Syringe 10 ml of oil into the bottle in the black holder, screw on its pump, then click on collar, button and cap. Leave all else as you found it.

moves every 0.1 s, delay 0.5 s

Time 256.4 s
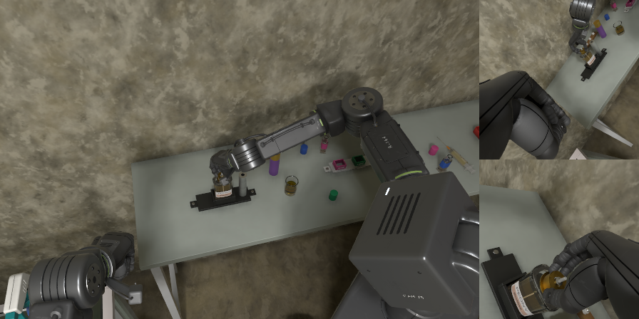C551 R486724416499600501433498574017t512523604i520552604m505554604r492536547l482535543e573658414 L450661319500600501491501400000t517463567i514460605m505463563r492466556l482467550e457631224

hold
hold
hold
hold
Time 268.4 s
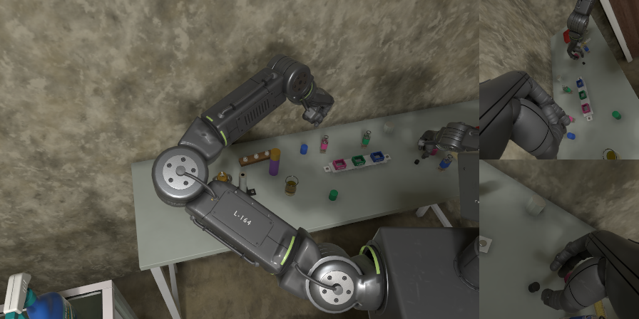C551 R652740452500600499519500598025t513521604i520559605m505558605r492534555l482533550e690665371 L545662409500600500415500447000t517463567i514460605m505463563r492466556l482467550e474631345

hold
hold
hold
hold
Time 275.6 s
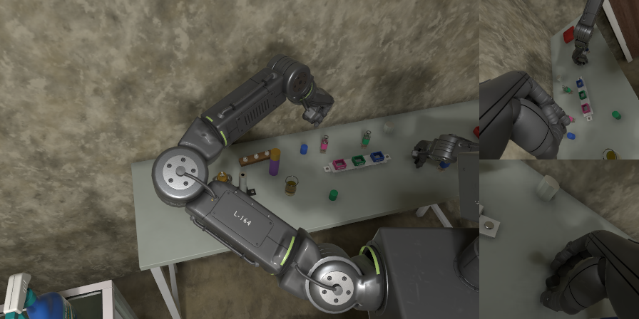C551 R652752452500600500519500598028t513519605i520559605m505560605r492534556l482533550e686673373 L545662409500600500415500447000t517463567i514460605m505463563r492466556l482467550e474631345

Rt500505500i500495500m500494500
Ri500495500m500497500
Rt499500499i500494499m500500499
Rt500506498i499498499m500497498
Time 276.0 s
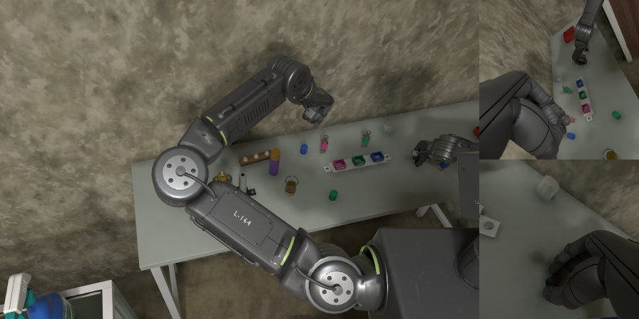C551 R652752452500600500519500598015t513526605i520553605m505553606r492534556l482533550e686673373 L545662409500600500415500447000t517463567i514460605m505463563r492466556l482467550e474631345

Rt501512496i499497498m500494497r500500498l501500498
Rt502513496
Rr500500497
Ri499496499l501500498
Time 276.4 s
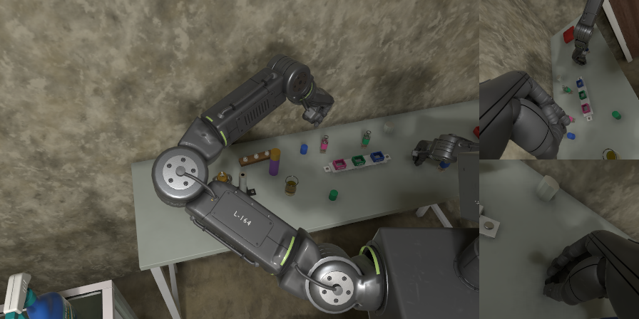C551 R652752452500600500519500598008t513528605i520549606m505550606r492534556l482533550e686673373 L545662409500600500415500447000t517463567i514460605m505463563r492466556l482467550e474631345

Rt500511497i499495499r500500498
Rm500494498r500500498l500500498
Ri499494498r500500498l500500498
Rt500511496m499493497r500500498
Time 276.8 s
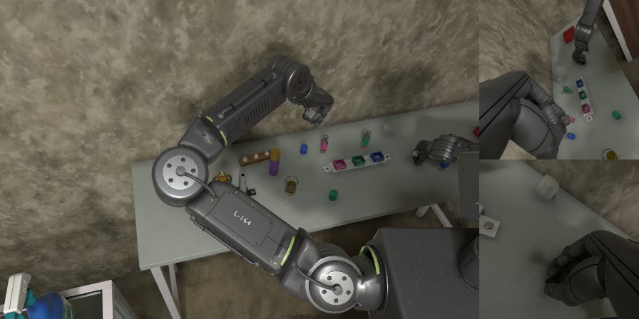C551 R652752452500600500519500598006t513530604i520549605m505550605r492534554l482533548e686673373 L545662409500600500415500447000t517463567i514460605m505463563r492466556l482467550e474631345

Rm499493497r500500498l500500498
Rr500500498
hold
hold
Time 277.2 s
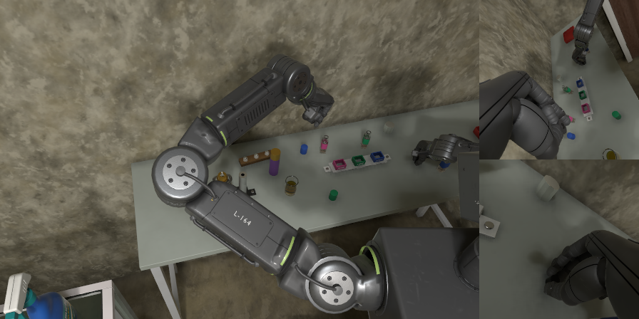C551 R652752452500600500519500598006t513530605i520548606m506550606r492534551l482533546e686673373 L545662409500600500415500447000t517463567i514460605m505463563r492466556l482467550e474631345

hold
Rr500501499l500501499
hold
hold
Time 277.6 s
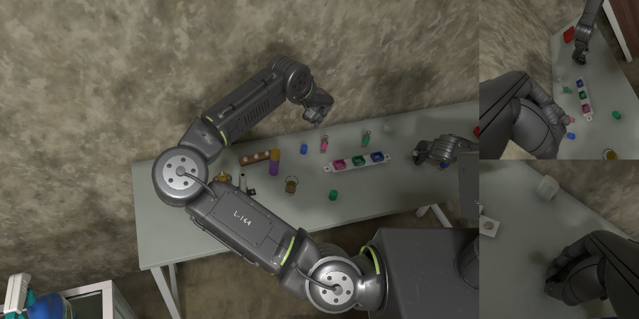C551 R652752452500600500519500598006t513530604i520548605m505549606r492533549l482533544e686673373 L545662409500600500415500447000t517463567i514460605m505463563r492466556l482467550e474631345

hold
Rr499501499l500501499
hold
hold
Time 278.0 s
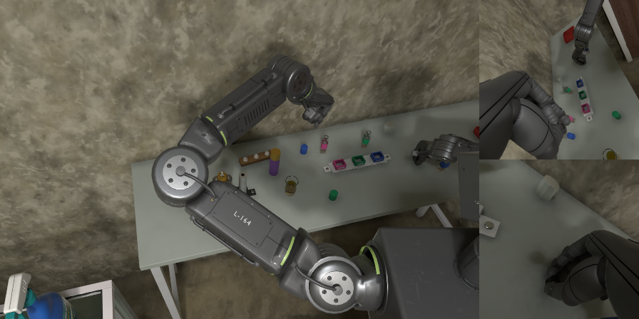C551 R652752452500600500519500598006t513530604i520548605m505549606r492534548l482534544e686673373 L545662409500600500415500447000t517463567i514460605m505463563r492466556l482467550e474631345

hold
hold
hold
hold
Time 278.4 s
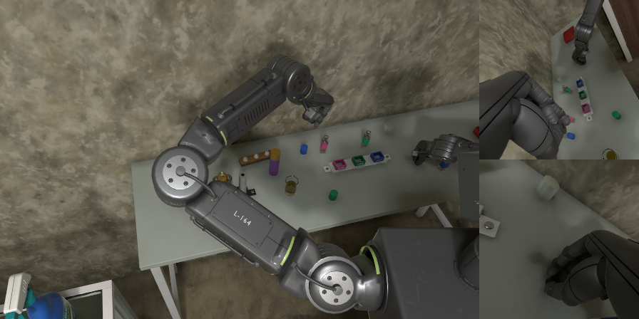C551 R652752452500600500519500598006t513530604i520548605m505549606r492535547l482535543e686673373 L545662409500600500415500447000t517463567i514460605m505463563r492466556l482467550e474631345

R500488499
R498478499
R488470500e499484504
R476470499500499500500
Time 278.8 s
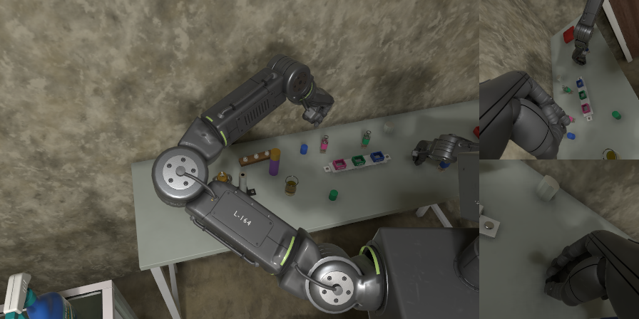C551 R652752452500600500519500598006t513530604i520548605m505549606r491535547l482535542e686673373 L545662409500600500415500447000t517463567i514460605m505463563r492466556l482467550e474631345

R462470500500498500500
R453469500500497500500
R448469501500497500500
R446469501500496500500e473487516
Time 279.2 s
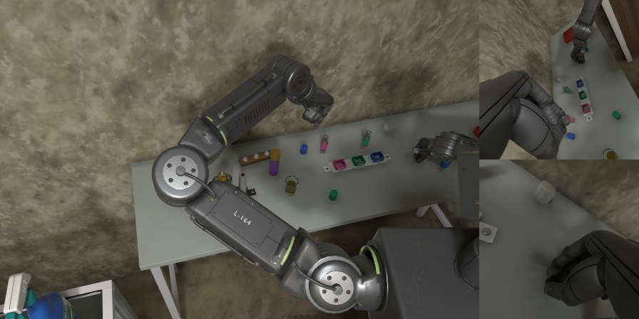C551 R652748452500600500519500598006t513530604i520548605m505549606r491535547l482535542e687671373 L545662409500600500415500447000t517463567i514460605m505463563r492466556l482467550e474631345

R446470500500496500500e469486517
R446470500500496500500e467485516
R446470500500496500500
R446471500500496500500
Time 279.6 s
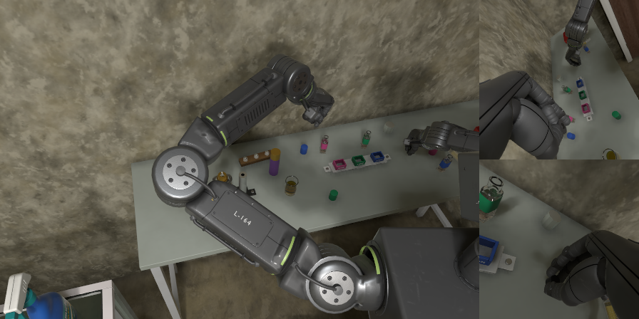C551 R639737453500600500517500599006t513530604i520548605m505549606r491535547l482535542e684667375 L545662409500600500415500447000t517463567i514460605m505463563r492466556l482467550e474631345

R446471499500496500500
R447471498500496500500
R453475497500496501500e465490508 Le501501502
R462479497500497501500
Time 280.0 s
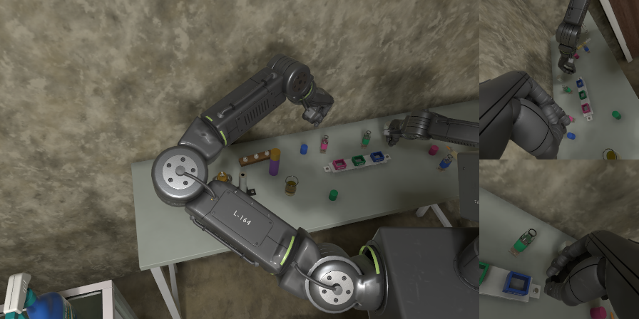C551 R620727453500600500512500599006t513530604i520548605m505549606r491535547l482535542e674662381 L545661409500600500415500447000t517463567i514460605m505463563r492466556l482467550e474631345

R477486498
R490493498501499500500
hold
hold
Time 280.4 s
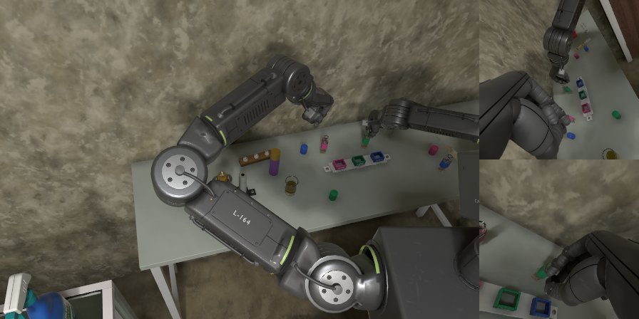C551 R601717454500600500508500600006t513530604i520548605m505549606r491535547l482535542e662658385 L545662409500600500415500447000t517463567i514460605m505463563r492466556l482467550e474631345

hold
R501499499
hold
hold
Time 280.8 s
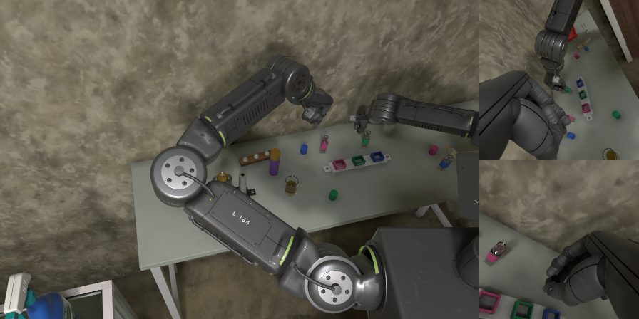C551 R593713453500600500505500600006t513530604i520548605m505549606r491535547l482535542e654656387 L545662409500600500415500447000t517463567i514460605m505463563r492466556l482467550e474631345

R502499499
hold
hold
hold
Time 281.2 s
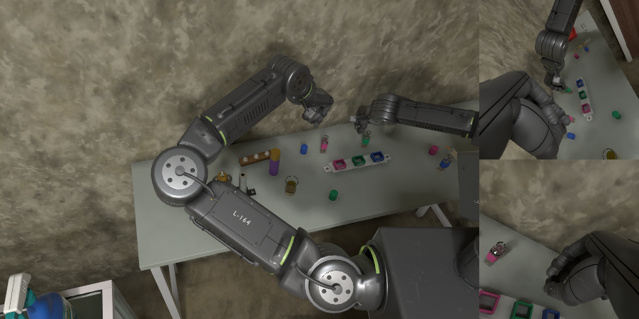C551 R593713453500600500505500600006t513530604i520548605m505549606r491535547l482535542e654656387 L545662409500600500415500447000t517463567i514460605m505463563r492466556l482467550e474631345

hold
hold
hold
hold
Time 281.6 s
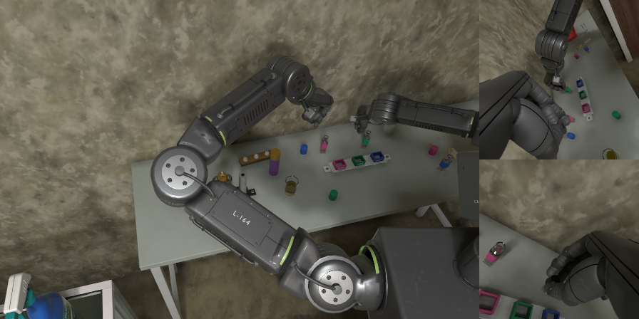C551 R593713453500600500505500600006t513530604i520548605m505549606r491535547l482535542e655656387 L545662409500600500415500447000t517463567i514460605m505463563r492466556l482467550e474631345

hold
hold
B500500503
B500500512
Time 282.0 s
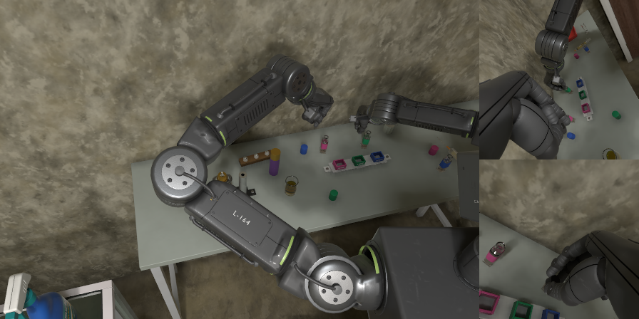C551 R593713453500600500505500600006t513530604i520548605m505549606r491535547l482535542e655656387 L545662409500600500415500447000t517463567i514460605m505463563r492466556l482467550e474631345

B500500525
Ri498494498m500493497r500501500 B500500537
B500500548
B500500559
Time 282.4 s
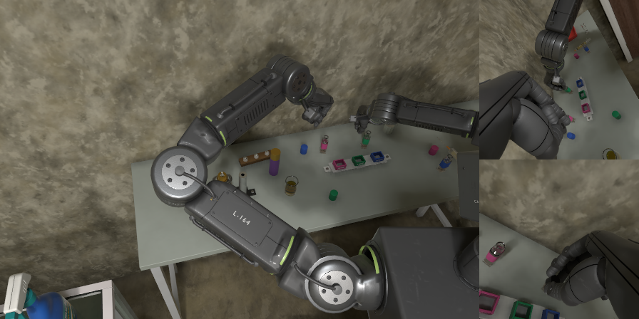C551 R593713453500600500505500600006t513530604i520548605m505549606r491535547l482535542e655656387 L545662409500600500415500447000t517463567i514460605m505463563r492466556l482467550e474631345

B501500568
B501500574
R501499499 B500500578
B500500581
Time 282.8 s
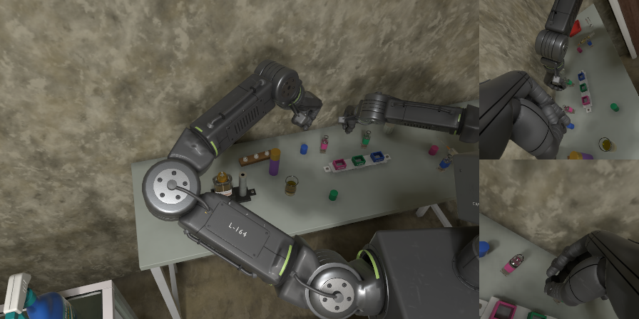C551 R581713453500600500497500600006t513530604i520548605m505549606r491535547l482535542e649656390 L537662405500600500420500441000t517463567i514460605m505463563r492466556l482467550e471631338

R502498498500500500500 B500500582
B500500581
B500500577
B501500572
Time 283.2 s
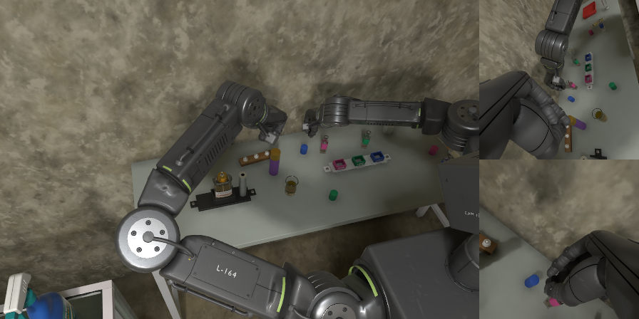C551 R550713449500600500478500598006t513530604i520548605m505549606r491536547l482535542e630656400 L516662393500600500433500426000t517463567i514460605m505463563r492466556l482467550e465631315

B501500564
B500500555
B500500545
B500500534
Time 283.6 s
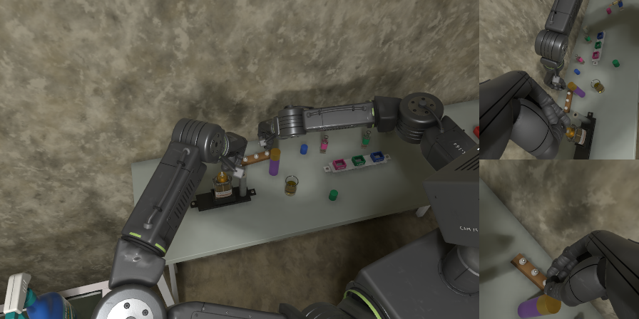C551 R515713435500600500456500590006t513530604i520548605m505549606r491536547l482535542e604656406 L495662372500600500452501412000t517463567i514460605m505463563r492466556l482467550e463631286

R502499500 B500500521
hold
hold
hold
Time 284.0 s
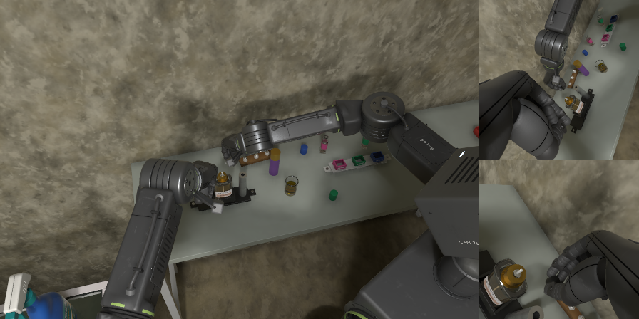C551 R492713420500600500441500581006t513530604i520548605m505549606r491536547l482535542e583656407 L482662355500600500468500405000t517463567i514460605m505463563r492466556l482467550e467631263

hold
hold
Rt499511497
hold
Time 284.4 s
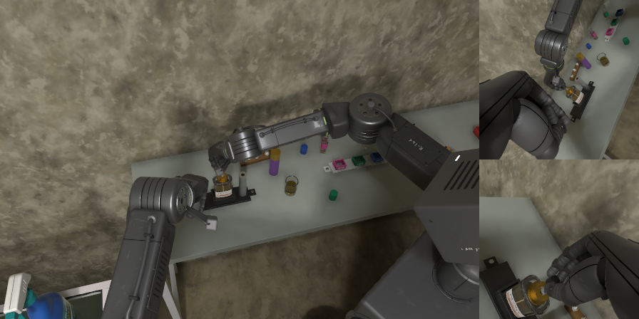C551 R485713414500600500437500578006t513530604i520548605m505549606r491536547l482535542e575656406 L479662349500600501473501404000t517463567i514460605m505463563r492466556l482467550e469631254

hold
hold
hold
hold
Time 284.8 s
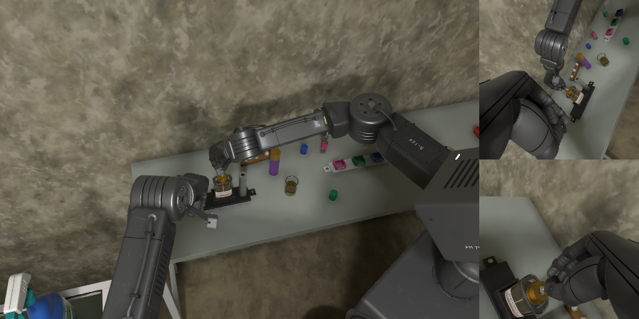C551 R485713415500600500437500578006t513530604i520548605m505549606r491536547l482535542e576656406 L479662349500600500473500404000t517463567i514460605m505463563r492466556l482467550e469631254

Rt501513496i499495498
hold
hold
hold
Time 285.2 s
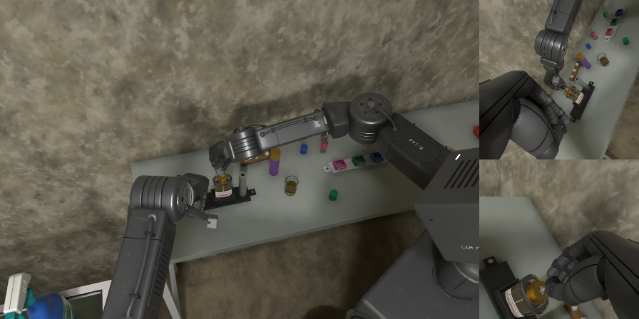C551 R485713415500600500437500578006t512529605i519547605m505549606r491536547l482535542e576656406 L480662349500600500473500404000t517463567i514460605m505463563r492466556l482467550e469631254

hold
hold
hold
hold
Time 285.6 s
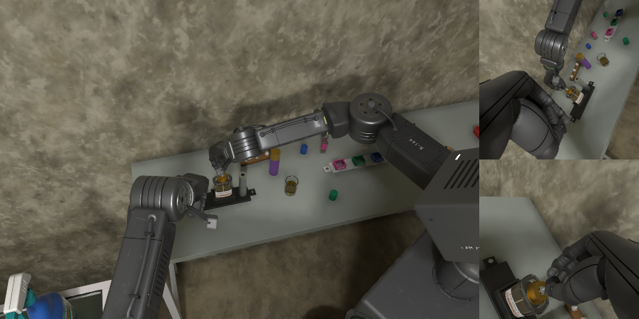C551 R485713415500600500437500578006t512529605i520547605m505549606r491536547l482535542e576656406 L479662349500600500473500404000t517463567i514460605m505463563r492466556l482467550e469631254

hold
hold
hold
hold
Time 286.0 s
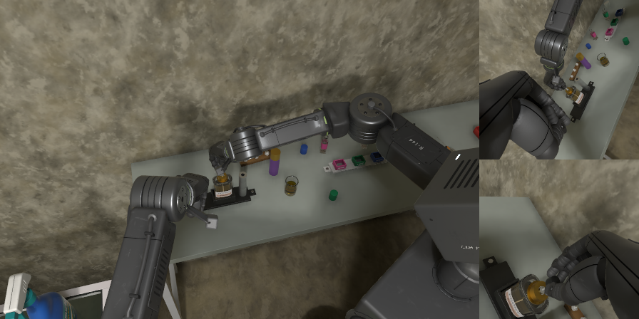C551 R485713415500600500437500578006t512529605i520547605m505549606r491536547l482535542e576656406 L479662349500600500473500404000t517463567i514460605m505463563r492466556l482467550e469631254

hold
hold
hold
hold
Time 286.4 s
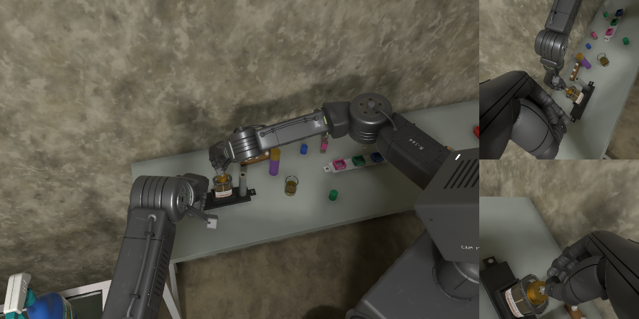C551 R485713415500600500437500578006t512529605i520547605m505549606r491536547l482535542e576656406 L479662349500600500473500404000t517463567i514460605m505463563r492466556l482467550e469631254

hold
hold
Rt502512496
hold
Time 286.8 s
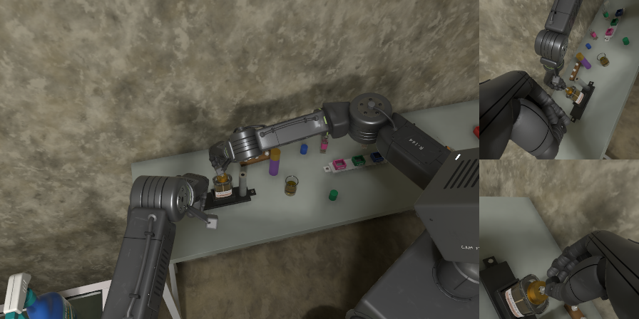C551 R485713415500600500437500578006t512529605i520547605m505549606r491536547l482535542e576656406 L479662349500600500473500404000t517463567i514460605m505463563r492466556l482467550e469631254

hold
hold
hold
Rt500510497i499496499m500494498
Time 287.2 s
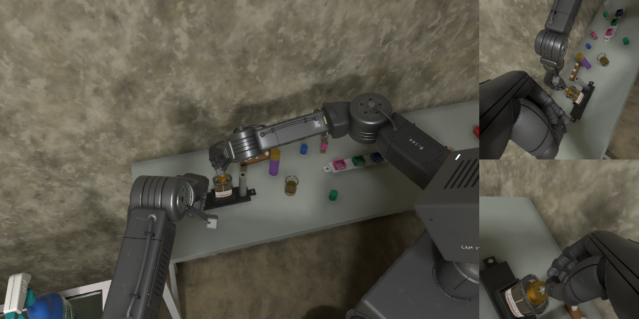C551 R485713415500600500437500578006t512529605i520547605m505549606r491536547l482535542e576656406 L479662349500600500473500404000t517463567i514460605m505463563r492466556l482467550e469631254

hold
Ri499495498
hold
hold
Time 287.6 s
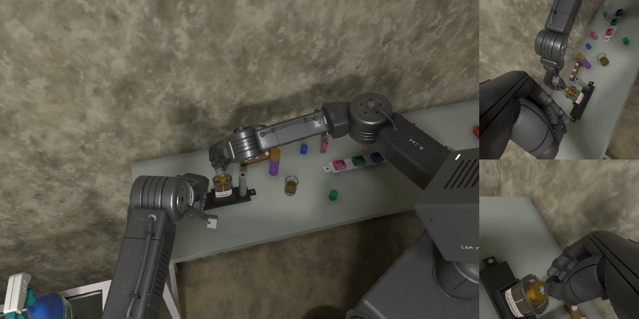C551 R485713415500600500437500578006t513530605i520548605m505549606r491536547l482535542e576656406 L479662349500600500473500404000t517463567i514460605m505463563r492466556l482467550e469631254

hold
hold
hold
hold
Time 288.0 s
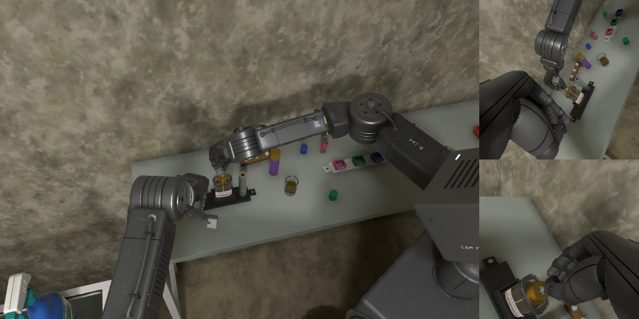C551 R485713415500600500437500578006t513529605i520548605m505549606r491536547l482535542e576656406 L479662349500600500473500404000t517463567i514460605m505463563r492466556l482467550e469631254

hold
hold
hold
hold
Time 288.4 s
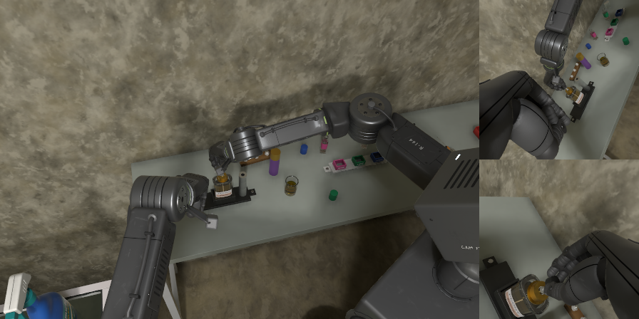C551 R485713415500600500437500578006t513529605i520548605m505549606r491536547l482535542e576656406 L479662349500600500473500404000t517463567i514460605m505463563r492466556l482467550e469631254

hold
hold
hold
hold
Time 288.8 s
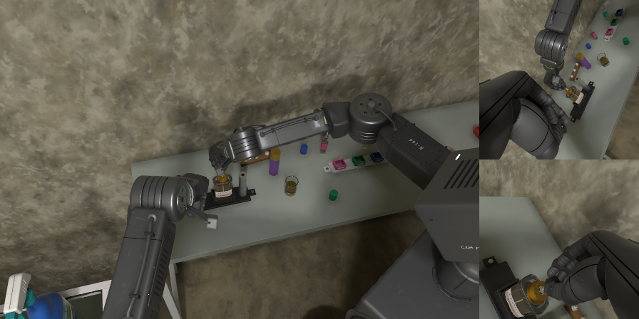C551 R485713415500600500437500578006t513529605i520548605m505549606r491536547l482535542e576656406 L479662349500600500473500404000t517463567i514460605m505463563r492466556l482467550e469631254

hold
hold
hold
hold
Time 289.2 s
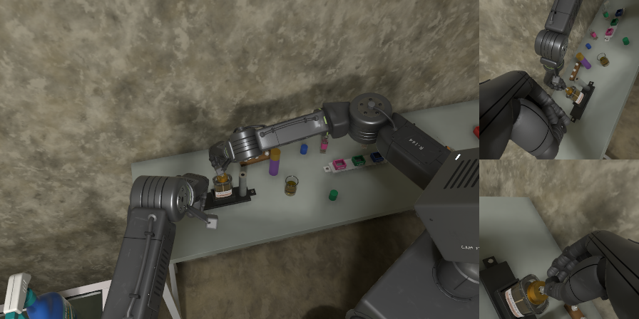C551 R485713415500600500437500578006t513529605i520548605m505549606r491536547l482535542e576656406 L479662349500600500473500404000t517463567i514460605m505463563r492466556l482467550e469631254

hold
Ri500496499m500494497
hold
hold
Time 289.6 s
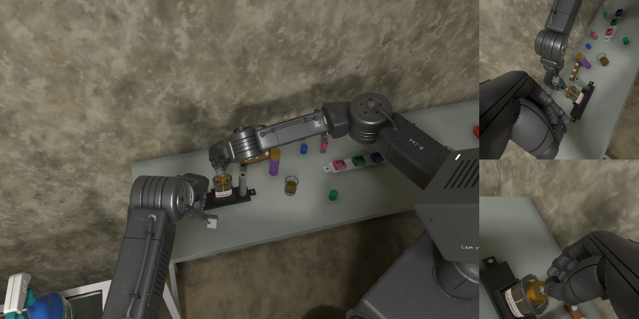C551 R485713415500600500437500578006t513529605i520548605m505549606r491536547l482535542e576656406 L479662349500600500473500404000t517463567i514460605m505463563r492466556l482467550e469631254

hold
hold
Rt501511496
Rt501512496m499493497
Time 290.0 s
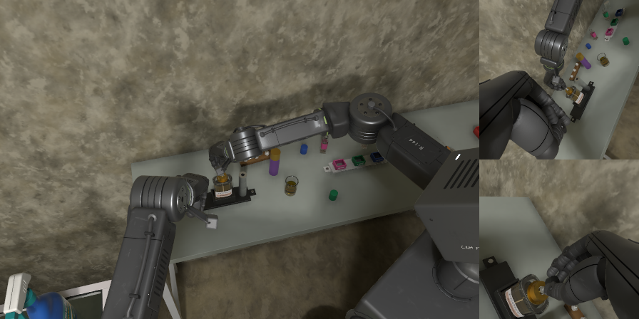C551 R485713415500600500437500578006t513529605i520548605m506549606r491536547l482535542e576656406 L479662349500600500473500404000t517463567i514460605m505463563r492466556l482467550e469631254

hold
Ri498495498
hold
Rm500493496
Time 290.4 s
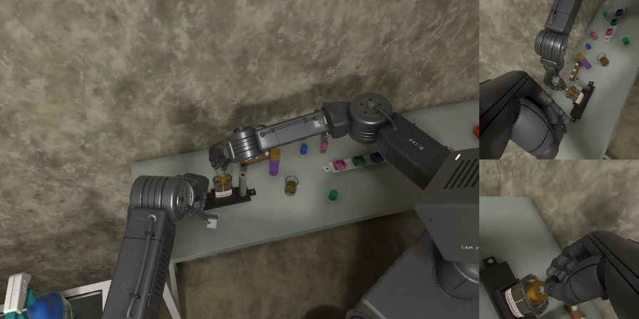C551 R485713415500600500437500578006t513529605i521548605m506549606r491536547l482535542e576656406 L479662349500600500473500404000t517463567i514460605m505463563r492466556l482467550e469631254

Rt500512496
hold
hold
hold
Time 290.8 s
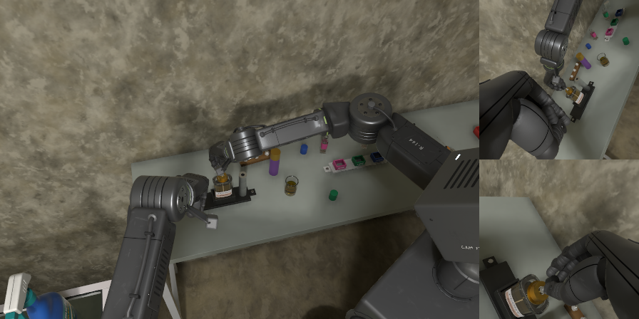C551 R485713415500600500437500578006t514530605i520548605m505549606r491536547l482535542e576656406 L479662349500600500473500404000t517463567i514460605m505463563r492466556l482467550e469631254

hold
hold
hold
hold
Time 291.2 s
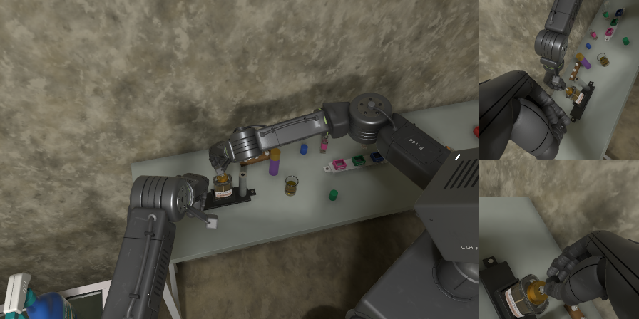C551 R485713415500600500437500578006t514530605i520548605m505549605r491536547l482535542e576656406 L479662349500600500473500404000t517463567i514460605m505463563r492466556l482467550e469631254

hold
hold
hold
hold
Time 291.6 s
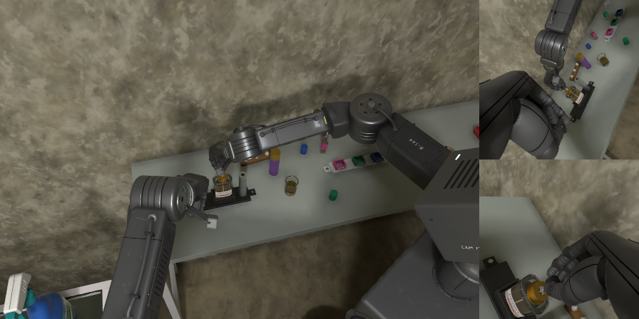C551 R485713415500600500437500578006t514530605i520548605m505549605r491536547l482535542e576656406 L479662349500600500473500404000t517463567i514460605m505463563r492466556l482467550e469631254

hold
hold
hold
hold
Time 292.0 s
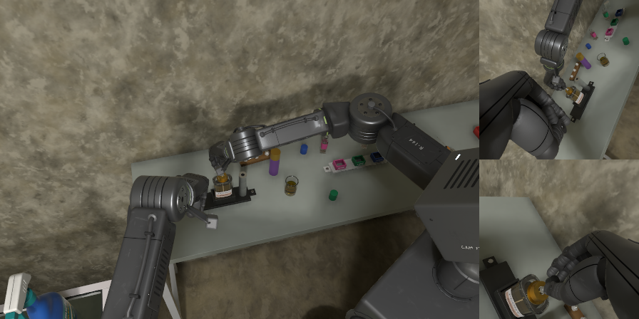C551 R485713415500600500437500578006t514530605i520548605m505549605r491536547l482535542e576656406 L479662349500600500473500404000t517463567i514460605m505463563r492466556l482467550e469631254

hold
hold
hold
hold
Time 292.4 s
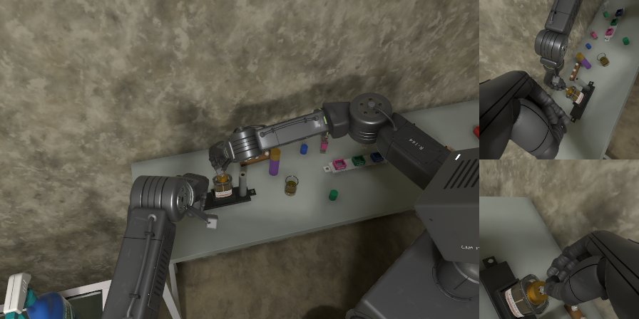C551 R485713415500600500437500578006t514530605i520548605m505549605r491536547l482535542e576656406 L479662349500600500473500404000t517463567i514460605m505463563r492466556l482467550e469631254

hold
hold
hold
hold
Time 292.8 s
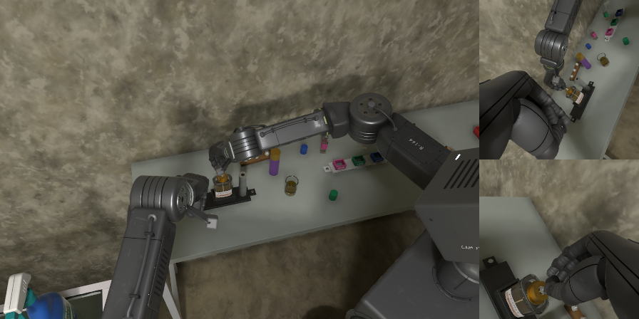C551 R485713415500600500437500578006t514530605i520548605m505549605r491536547l482535542e576656406 L479662349500600500473500404000t517463567i514460605m505463563r492466556l482467550e469631254

hold
hold
hold
hold
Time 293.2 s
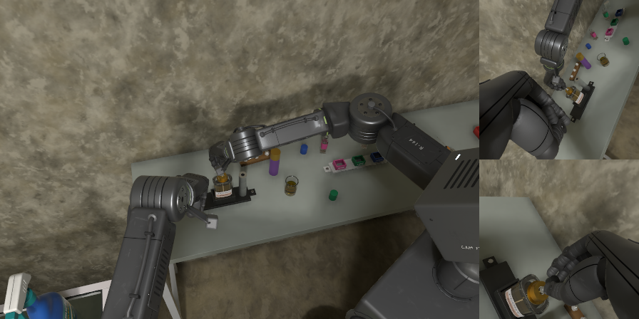C551 R485713415500600500437500578006t514530605i520548605m505549605r491536547l482535542e576656406 L479662349500600500473500404000t517463567i514460605m505463563r492466556l482467550e469631254

hold
hold
hold
Rt499512496m499493498
